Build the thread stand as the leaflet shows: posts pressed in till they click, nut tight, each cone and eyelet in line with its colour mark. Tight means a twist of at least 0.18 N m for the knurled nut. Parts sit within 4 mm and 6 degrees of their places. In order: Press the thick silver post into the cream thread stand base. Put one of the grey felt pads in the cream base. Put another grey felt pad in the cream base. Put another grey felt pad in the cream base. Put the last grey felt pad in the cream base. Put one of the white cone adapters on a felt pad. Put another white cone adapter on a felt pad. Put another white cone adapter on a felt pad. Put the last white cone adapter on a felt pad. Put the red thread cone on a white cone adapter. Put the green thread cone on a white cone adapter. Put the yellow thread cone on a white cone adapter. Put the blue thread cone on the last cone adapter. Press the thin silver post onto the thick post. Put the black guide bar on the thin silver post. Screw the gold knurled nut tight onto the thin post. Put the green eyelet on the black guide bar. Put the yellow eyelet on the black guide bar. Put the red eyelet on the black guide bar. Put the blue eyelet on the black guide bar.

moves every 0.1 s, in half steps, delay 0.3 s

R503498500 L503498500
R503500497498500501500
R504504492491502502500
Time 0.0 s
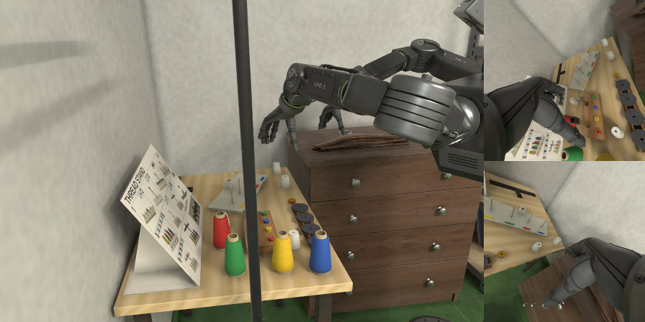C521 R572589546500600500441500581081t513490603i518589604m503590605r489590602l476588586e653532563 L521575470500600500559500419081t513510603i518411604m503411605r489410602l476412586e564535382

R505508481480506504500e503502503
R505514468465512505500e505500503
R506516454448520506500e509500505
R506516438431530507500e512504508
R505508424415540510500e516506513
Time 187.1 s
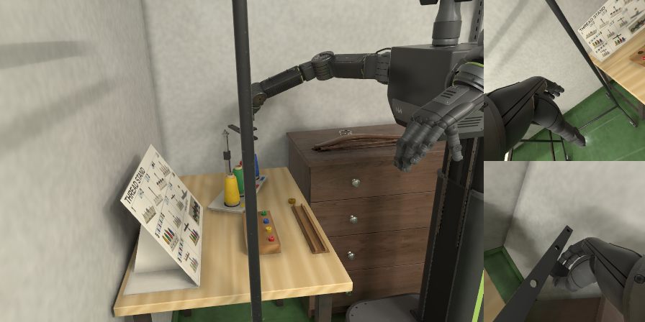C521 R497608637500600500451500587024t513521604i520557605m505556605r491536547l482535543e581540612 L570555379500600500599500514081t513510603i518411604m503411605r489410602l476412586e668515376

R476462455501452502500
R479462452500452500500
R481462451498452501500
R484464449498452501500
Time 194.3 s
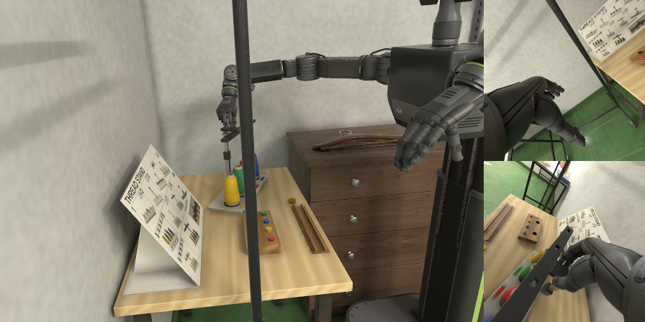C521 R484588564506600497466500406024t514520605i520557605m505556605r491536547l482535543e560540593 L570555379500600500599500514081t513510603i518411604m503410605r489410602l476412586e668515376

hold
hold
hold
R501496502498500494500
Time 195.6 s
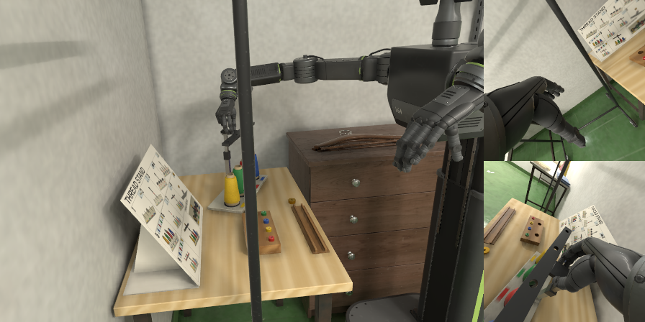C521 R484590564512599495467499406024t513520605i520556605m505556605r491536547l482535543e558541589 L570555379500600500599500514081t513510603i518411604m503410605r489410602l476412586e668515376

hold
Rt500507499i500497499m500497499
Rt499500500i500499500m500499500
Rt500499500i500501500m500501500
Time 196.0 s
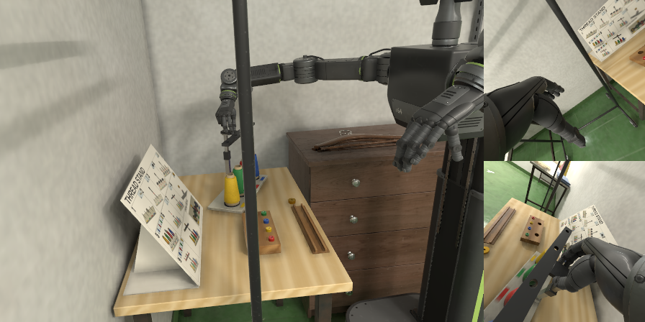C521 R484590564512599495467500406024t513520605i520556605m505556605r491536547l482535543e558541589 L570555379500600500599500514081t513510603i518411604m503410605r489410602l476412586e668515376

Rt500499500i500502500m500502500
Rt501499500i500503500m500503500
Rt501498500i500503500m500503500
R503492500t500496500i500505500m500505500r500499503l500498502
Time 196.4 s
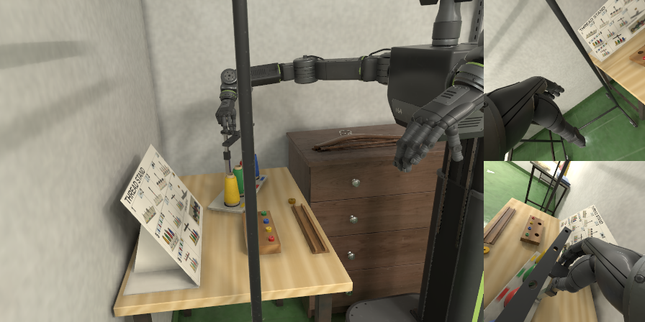C521 R484590564512599495467500406028t513518605i520558605m505558606r491536547l482535543e558541589 L570555379500600500599500514081t513510603i518411604m503410605r489410602l476412586e668515376

R503484500t500497500l500499503
R503464500r500499506l500498504
R506446501500502500500r500499504l500499502
R509424498501506502500r500500503l500500501e513462515
R517414496501508502500r500500502l501500501e520454525
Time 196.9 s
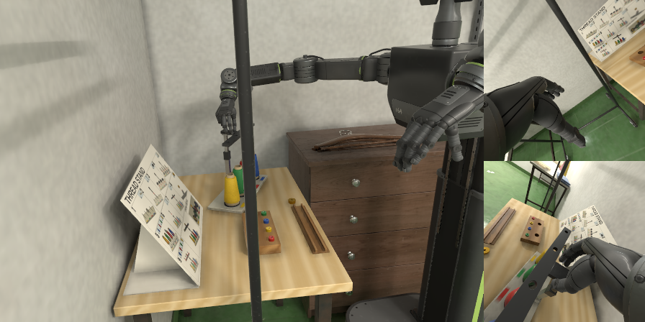C521 R484588564512599495467500406035t513515605i520563605m505563606r491535549l481534545e558540590 L570555379500600500599500514081t513510603i518411604m503411605r489410602l476412586e668515376

R529420492503510503500
R541442487501510504500r500500502l501500501
R553482483501512504500l500500501
R563520477500512503500l500500501
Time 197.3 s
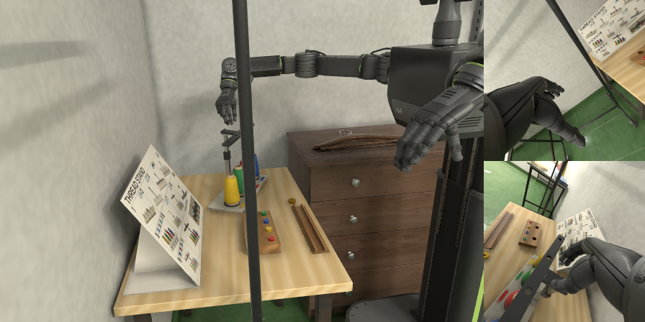C521 R486576563511599496463500407036t513515605i520563605m505563606r491534553l482533547e561533594 L570555379501600500599499514081t513510603i518411604m503410605r489410602l476412586e668515376

R571558473501512502500r500499501l500500501
R573584469501510502500l500500501
R573600466500510503500
R572606465501510504500e544524531
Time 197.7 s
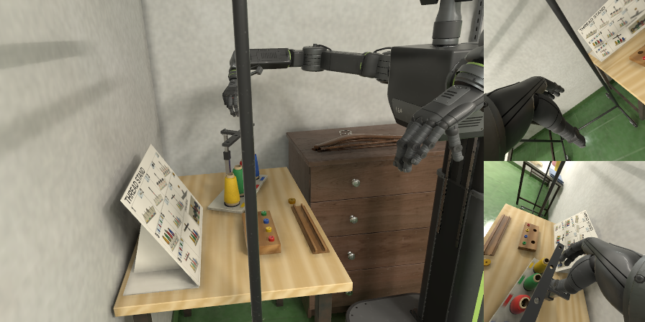C521 R494574560508600497457500410036t513515605i520563605m505563606r491534555l482533549e571533604 L570555379500600500599500514081t513510603i518411604m503411605r489410602l476412586e668515376

R571606463501512504500
R571608460501512504500
R568606460500512503500
R567606458500510503500
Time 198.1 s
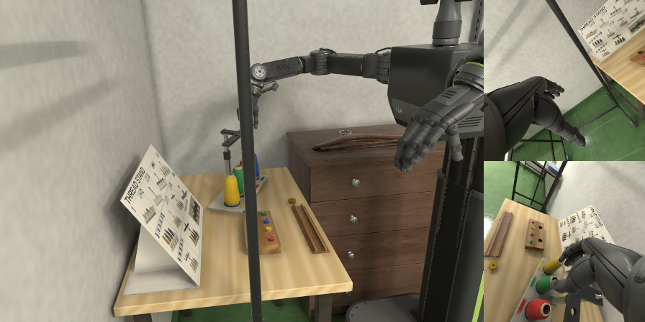C521 R506591554506600498451501413036t513515605i520563605m505563606r491534556l482533549e579538610 L570555379500600500599499514081t513510603i518411604m503410605r489410602l476412586e668515376

R567606458501510504500
R567606458503512503500
R565606457503512503500
R564606458501510504500
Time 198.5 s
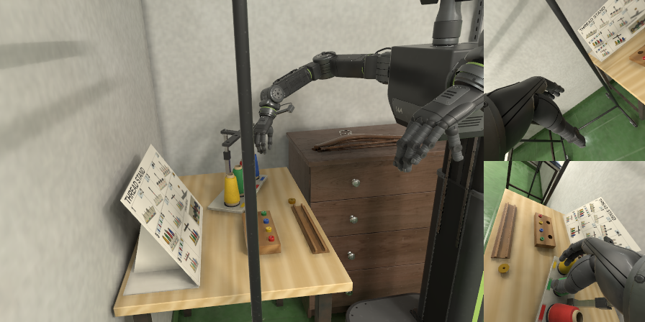C521 R517609547504600498445501416036t513515605i520563605m505563606r491534556l482533549e582542612 L570555379500600500599499514081t513510603i518411604m503410605r489410602l476412586e668515376

R558602460501510504500
R553594464500508503500
R543580473500508503500
R532566479e494544487
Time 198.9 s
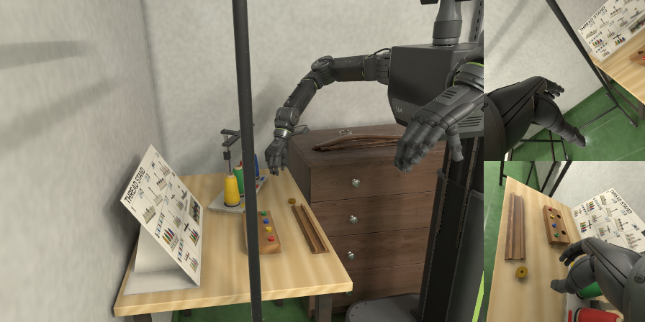C521 R528628540502600500439501421036t513515605i520563605m505563606r491534556l482533549e580549610 L570555379500600500599500514081t513510603i518411604m503410605r489410602l476412586e668515376

R520546489e497532490
R512528493e496518493
R506514498e497506497
hold
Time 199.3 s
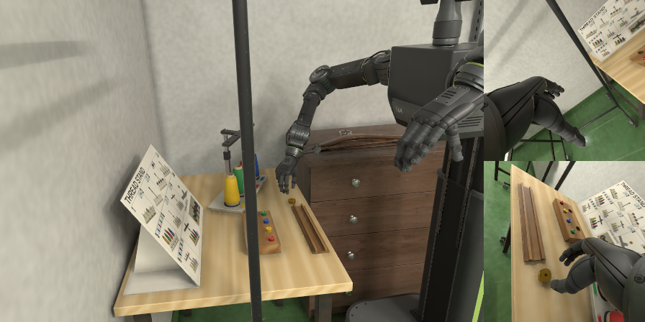C521 R535642535501600500436500423036t513515605i520563605m505563606r491534556l482533549e579557608 L570555379500600500599500514081t513510603i518411604m503410605r489410602l476412586e668515376

hold
R501498502
hold
hold
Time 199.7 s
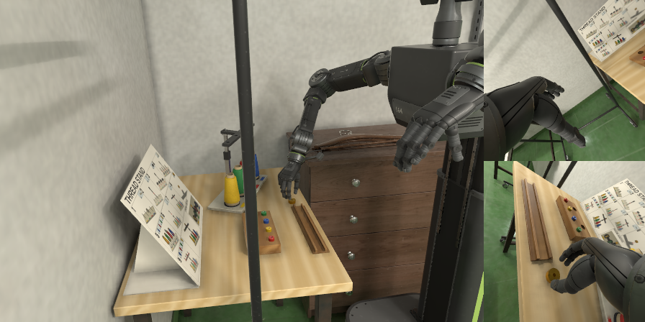C521 R536644535500600500436500423036t513515605i520563605m505563606r491534556l482533549e578558607 L570555379500600500599500514081t513510603i518411604m503410605r489410602l476412586e668515376

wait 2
Rt499498500i499504501m500497498
Rt499490501i497512502m499485489
Rt500481500i495518500m499475473
Rt500478498i494519498m500478465
Ri495514497m501488472
Rt500491498m501497486
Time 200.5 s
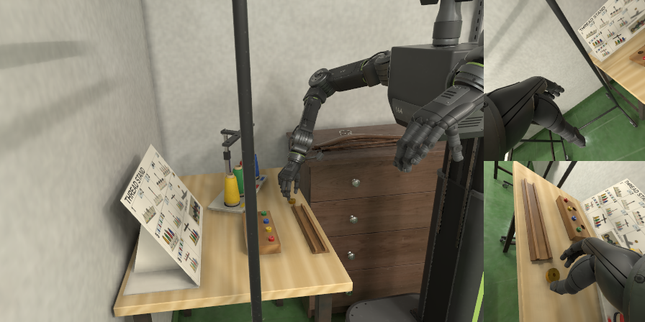C521 R536644535500600500436500423043t512506606i518575607m504548594r491534556l482533549e578558607 L570555379500600500599500514081t513510603i518411604m503410605r489410602l476412586e668515376

Rm500498494
Rm500500496
R501502502t500507501i500498501
R503512503t500512501i500492501m500501498
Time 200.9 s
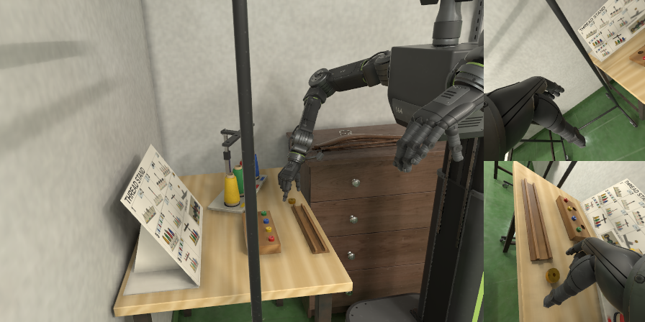C521 R536644535500600500436500423060t513489603i513589604m505536566r491534556l482533549e578558607 L570555379500600500599500514081t513510603i518411604m503410605r489410602l476412586e668515376

R504524502t500513501i500489501
R504532502t500513500i500488500
R504532502t500512500i500488500
R501522502t500512500i500487500
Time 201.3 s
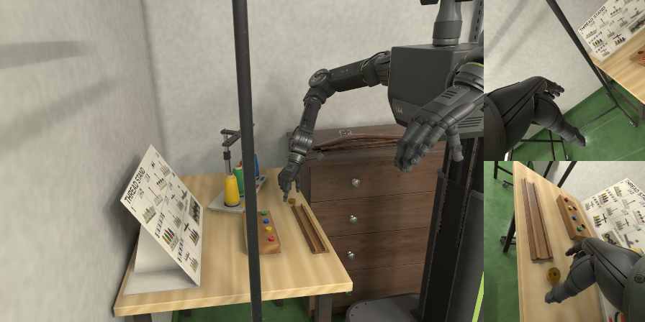C521 R536646535500600500436500423046t513500604i513581605m505536563r491534556l482533549e578559607 L570555379500600500599500514081t513510603i518411604m503410605r489410602l476412586e668515376

R501510502t500506500i500494500
Rt500504500i500495500
Ri500497500
Rt500499500
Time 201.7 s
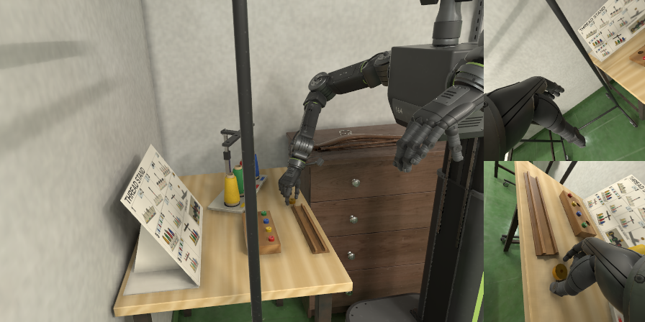C521 R536650535500600500436500423026t513513604i513567605m505537563r491534556l482533549e578561606 L570555379500600500599500514081t513510603i518411604m503410605r489410602l476412586e668515376

Rt500506499i500492499m500500498r500500498l501500499
Rt500501500i500498500m500500499r500501500l501500501
Rt500507499i500494499m500500499r500500499l501500500
R501500502t500498500i500503500m500500501r500500501l500500501
hold
Ri500504501
